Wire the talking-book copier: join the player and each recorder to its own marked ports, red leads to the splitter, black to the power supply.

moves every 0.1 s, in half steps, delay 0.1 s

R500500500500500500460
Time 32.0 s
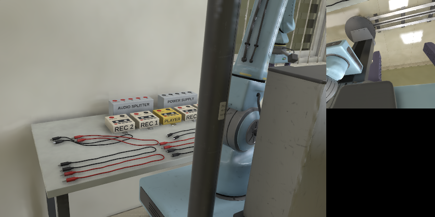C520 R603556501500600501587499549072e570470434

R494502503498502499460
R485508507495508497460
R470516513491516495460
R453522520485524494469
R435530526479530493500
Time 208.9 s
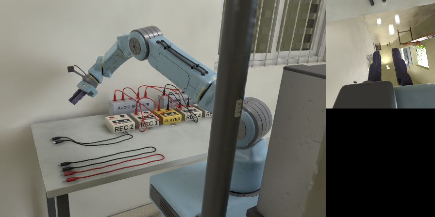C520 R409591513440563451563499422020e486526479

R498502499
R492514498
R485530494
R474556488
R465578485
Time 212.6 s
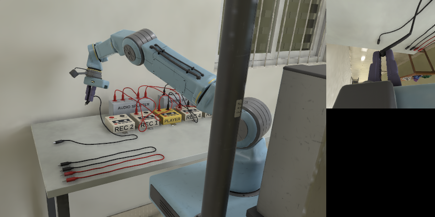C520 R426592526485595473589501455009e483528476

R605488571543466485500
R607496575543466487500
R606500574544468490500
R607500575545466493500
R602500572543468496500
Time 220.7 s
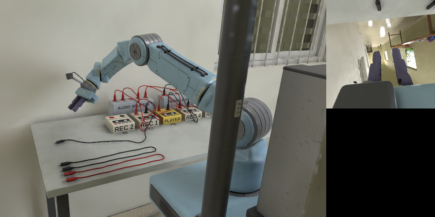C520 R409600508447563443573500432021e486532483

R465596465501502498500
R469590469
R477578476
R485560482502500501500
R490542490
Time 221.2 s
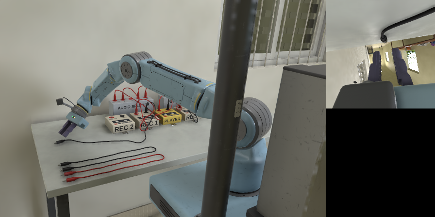C520 R401624501447564444572500431021e479547481

R496524495
R500514500
R500504500
hold
hold
R500500500500500500480
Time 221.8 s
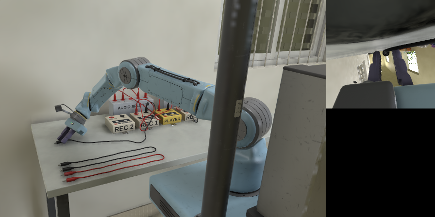C520 R400628500447564445572501431021e478552481

hold
hold
hold
hold
hold
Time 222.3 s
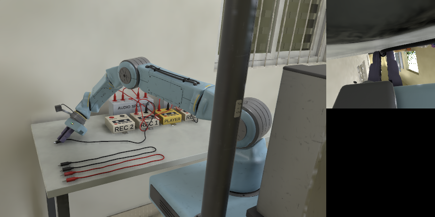C520 R400628500447564445572501431010e478552481

R500496500
R500488500
R504474505501500498500
R510456510502498496500e499468490
R522438519508494493500e504452493
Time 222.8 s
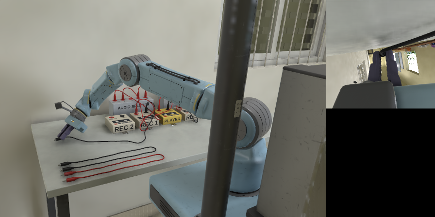C520 R401624500447565445572501431009e478549481

R532422529512488491500e514442492
R546416541517484486500
R557416554521480482500
R569420561527478480500
R577426567528478481500
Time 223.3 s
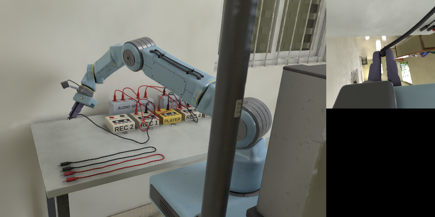C520 R413603511463578450581501441009e481536479

R582434570528478481500
R585450574528478481500
R586462579529476484500
R588476585531476485500
R590490593532476488500
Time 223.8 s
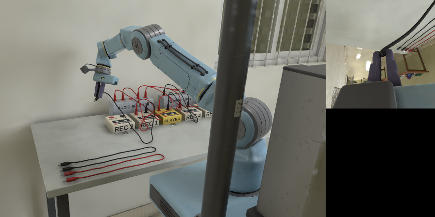C520 R435589530485594468592501460009e488525481

R588498594531478490500
R589500596533478490500
R587502595534478491500
R588502594534478491500
R591502596533478493500
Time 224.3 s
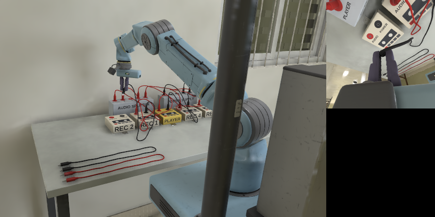C520 R462588558499600499598501482009e498521487

R589500595534478496500
R586500593535478499500
R587500591534476500500
R589500592534476500500
R588498594535478503500
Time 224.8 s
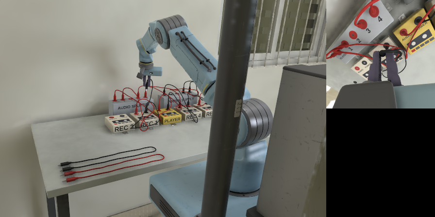C520 R484588581499596527600500502009e507518491

R586498593534478505500
R582500591534478505500
R577506588533480507500
R564516579530482507500
R549528565524484506500
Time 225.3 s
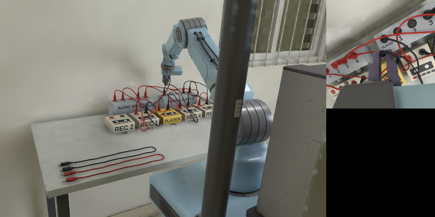C520 R507588605488584553598500522009e525518501

R529538550518488505500
R512542532511492504500
R503536515
R500524504
R499514502502500501500
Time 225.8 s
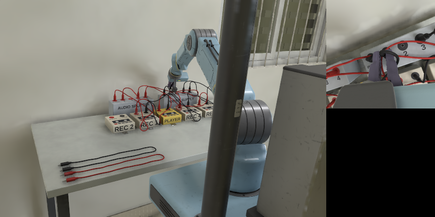C520 R513598614481577561595500530009e536528508

hold
hold
hold
R500486500
R501470503
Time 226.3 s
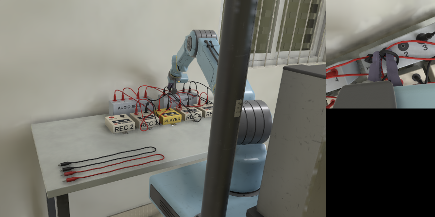C520 R513598614481576562595500530009e536528509

R500460509
R497462514
R494478515
R492502514
R493530512
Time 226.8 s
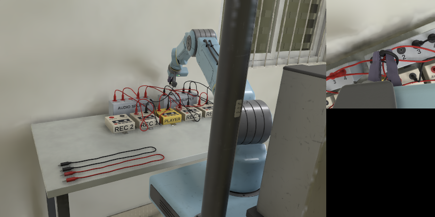C520 R512590617481576562595500530009e536527508

R498546508
R501544503
R503532499
R505520491
R509512484
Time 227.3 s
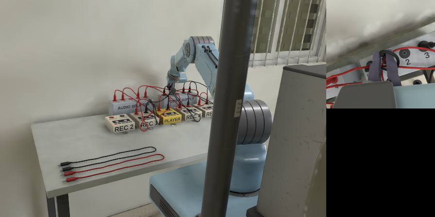C520 R512600618481576562595500530009e535534511

R508504482
R507500483
R504502489
hold
hold
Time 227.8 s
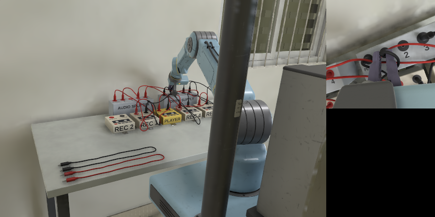C520 R513601614481576562595500530009e537529509

hold
R499496502
R495494504
R490496506
R486500508
R487504507
